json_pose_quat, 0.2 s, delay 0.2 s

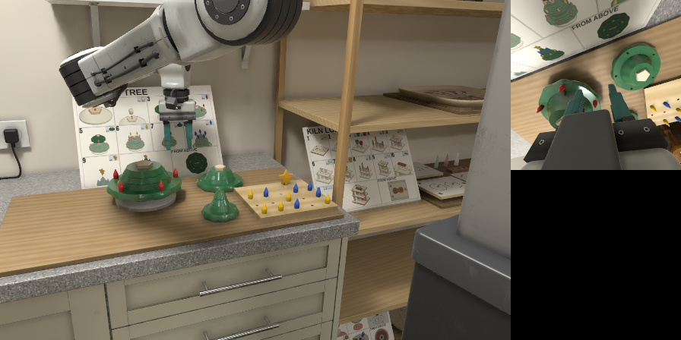R 873 -101 136, 0 0 -100, -33 -94 0, 46. Base. Camera -157 291 450, 80 -50 -34, -52 -85 2
{"arm": {"position": [0.873, -0.101, 0.136], "rotation": [0.002, 0.986, -0.166, 0.001], "gripper": 0.046}, "base": [0.000, 0.000, 0.000]}

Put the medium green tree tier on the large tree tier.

{"arm": {"position": [0.834, -0.187, 0.118], "rotation": [-0.001, 0.992, -0.126, 0.000]}}
